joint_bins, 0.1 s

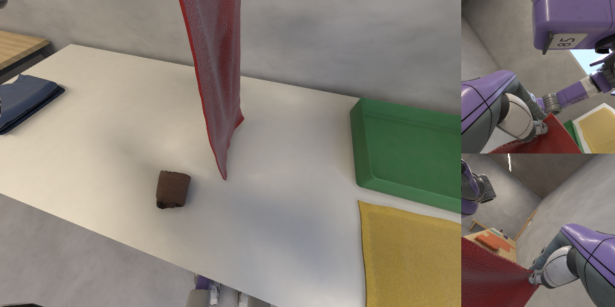R joints 117 27 -52 72 116 -56 -31, 601 20 485, 19 63 -75, 22 71 66, 0, tips 16 42 125, 22 54 127, 2 48 124, -12 47 122. L joints 101 45 -31 103 139 -75 -32, 388 73 477, -13 -65 -75, 14 73 -66, 0, tips 15 -37 124, 21 -51 126, 5 -52 127, -12 -47 122. Torso joints 418. Base. Head 5 58. Camera 160 6 484, 53 5 -85, 9 -100 0

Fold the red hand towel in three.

129 127 128 127 128 128 128 0 128 128 128 128 128 128 128 128 128 128 128 128 129 128 128 127 128 127 128 0 128 128 128 128 128 128 128 128 128 128 128 128 128 128 128 128 128 128
